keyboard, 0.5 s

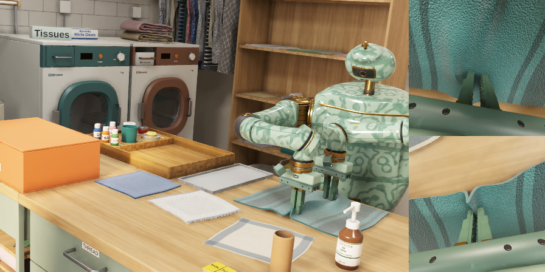R 310 528 1426, 1 100 0, -73 1 68, 5. L 442 529 1578, -1 100 0, -73 0 68, 12. Base. Camera 545, 2 22 97, 100 -8 0

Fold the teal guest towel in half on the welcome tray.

R> r10 x5 L> r9 w1 x7
